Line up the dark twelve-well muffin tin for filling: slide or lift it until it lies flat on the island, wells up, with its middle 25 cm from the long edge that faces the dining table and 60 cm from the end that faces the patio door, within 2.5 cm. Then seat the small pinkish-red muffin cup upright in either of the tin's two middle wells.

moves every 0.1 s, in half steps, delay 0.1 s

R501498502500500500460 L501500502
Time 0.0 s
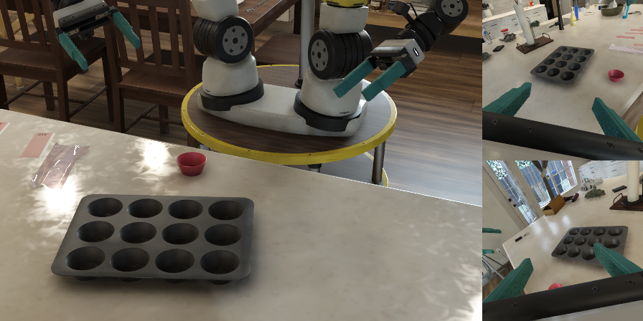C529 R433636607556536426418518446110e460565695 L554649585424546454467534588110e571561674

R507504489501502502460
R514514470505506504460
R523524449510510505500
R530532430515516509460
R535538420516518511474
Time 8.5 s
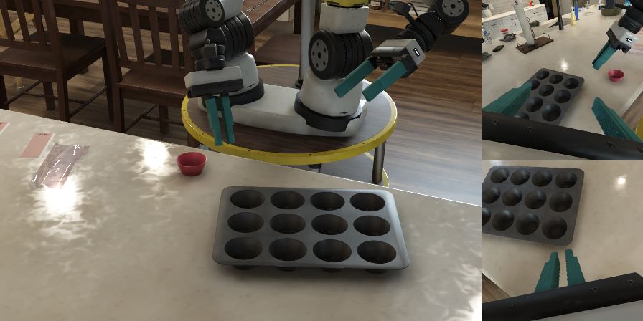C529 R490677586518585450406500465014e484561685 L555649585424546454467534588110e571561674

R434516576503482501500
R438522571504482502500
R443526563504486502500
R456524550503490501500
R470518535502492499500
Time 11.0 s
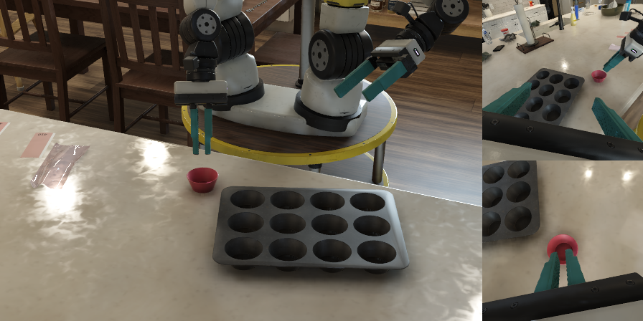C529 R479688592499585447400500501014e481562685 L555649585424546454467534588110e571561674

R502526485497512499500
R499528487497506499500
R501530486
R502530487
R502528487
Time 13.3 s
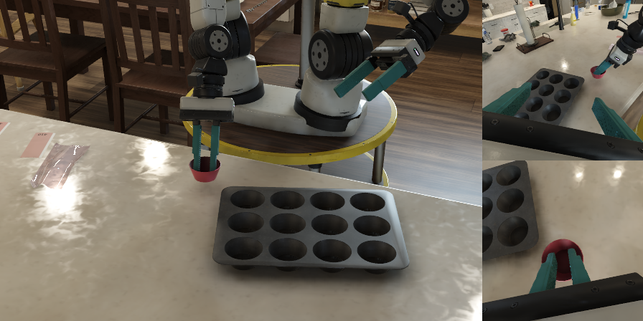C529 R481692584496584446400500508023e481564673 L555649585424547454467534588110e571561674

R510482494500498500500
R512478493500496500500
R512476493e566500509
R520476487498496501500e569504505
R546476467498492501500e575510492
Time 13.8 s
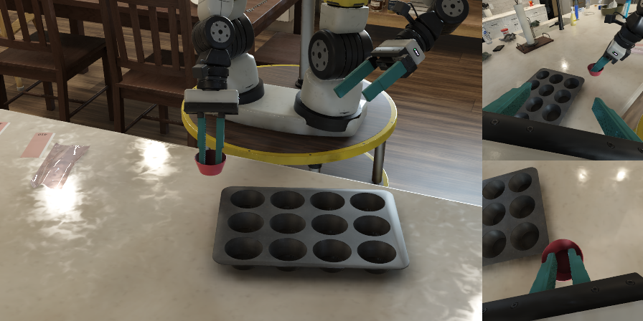C529 R484687582497584447400501506023e495563676 L555649585424547454467534588110e571561674

R567478449500488500500e572516479
R578486443501486502500e563520469
R581496441500486500500e557524463
R581498441499486498500
R581498441497484499500
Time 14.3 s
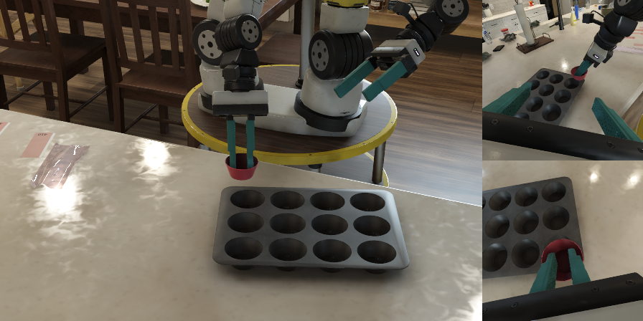C529 R502683568503585447400500495023e514568670 L555649585424546454467534588110e571561674

R581498441498484501500
R581498441500486500500
R581500441499486498500
R578506443499486498500
R574512445499486498500
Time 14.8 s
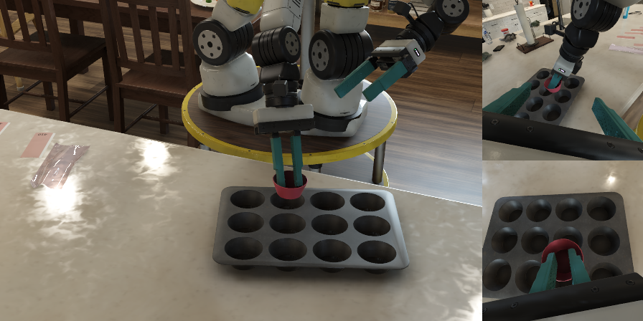C529 R525683550510585448402499481023e529577659 L555649585424546454467534588110e571561674

R567516452497486499500
R551516464497490499500
R533510477499494498500
R513504490
hold
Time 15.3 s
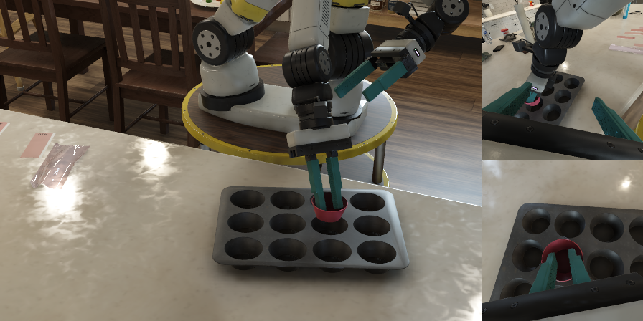C529 R542688538515585449404500471023e536587650 L555649585424546454467534588110e571561674

R499498503
hold
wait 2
R498496504
hold
hold
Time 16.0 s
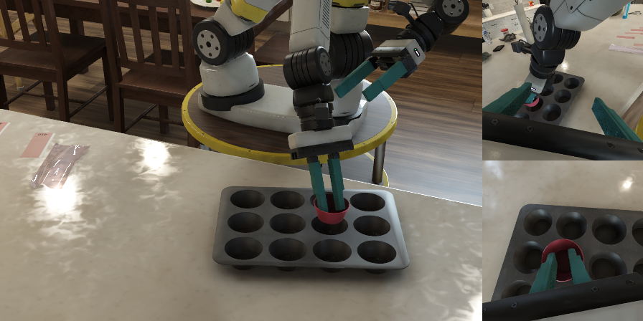C529 R542688538516584449405500470023e535587649 L555649585424546454467534588110e571561674

R498516504
R498532504
R497532502
R497526502
R500524504
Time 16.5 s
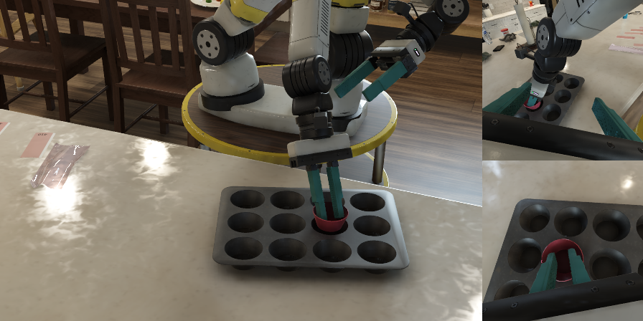C529 R542693538516584449405500470023e535588647 L555649585424546454467534588110e571561674

R498520504
R498512504
hold
hold
R498504504500500500490
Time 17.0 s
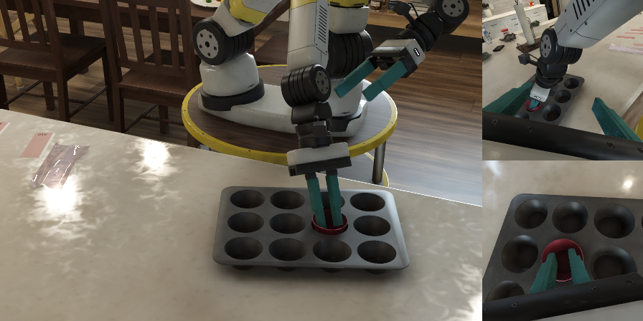C529 R542697538516584448405500470023e533588645 L555649585424546454467534588110e571561674

hold
hold
hold
hold
hold
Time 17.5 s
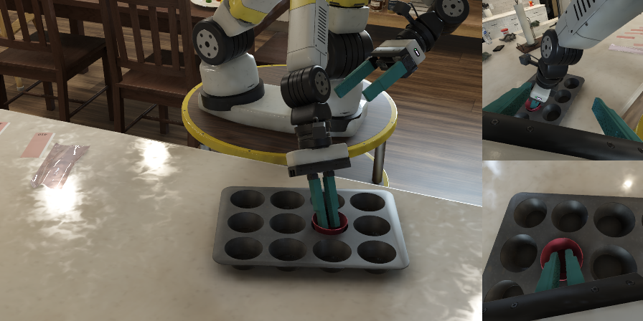C529 R542698538516584448405500470013e533589645 L555649585424546454467534588110e571561674

R499488506
R497470511
R491450520
R481434526e500474542
R467428530500500500540
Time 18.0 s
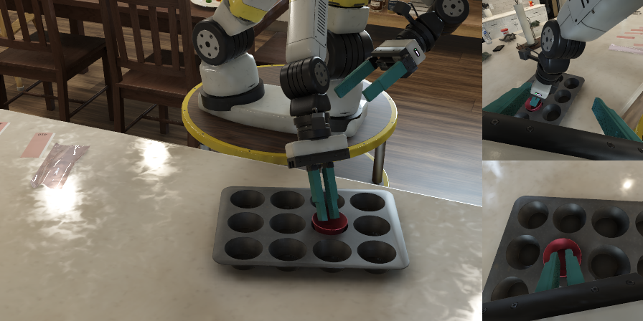C529 R541692540516584448405500470013e533585649 L555649585424546454467534588110e571561674

R455430530500500500540
R443440530500500500540
R440450528500500500540
R446462523503500501540
R459472518503500501540
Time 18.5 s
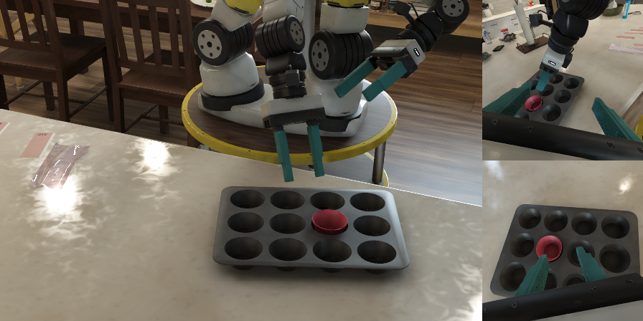C529 R528674548516584448405500470053e525575660 L555649585424546454467534588110e571561674

R475482513500500500540
R490492506500500500534
R497496502
hold
hold
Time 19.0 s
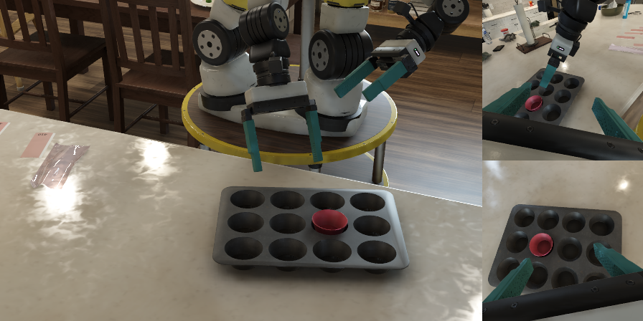C529 R522671550516584449405500470110e522573663 L555649585424546454467534588110e571561674

hold
hold
hold
hold
hold
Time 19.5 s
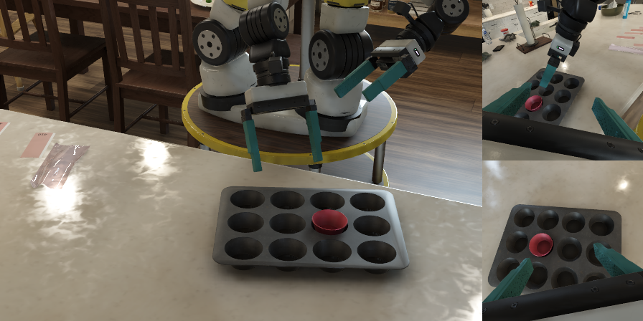C529 R522670550516584449405500470110e522573663 L555649585424546454467534588110e571561674

hold
hold
hold
hold
hold
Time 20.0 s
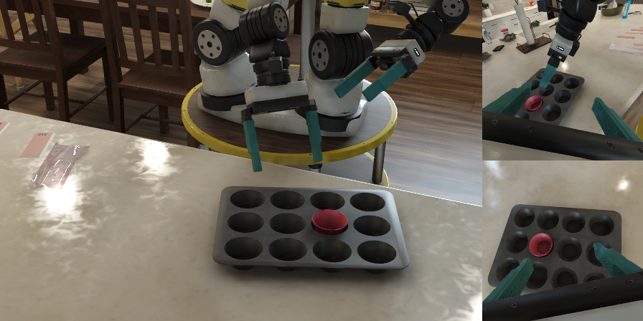C529 R522670550516584449405500470110e522573663 L555649585424546454467534588110e571561674

done
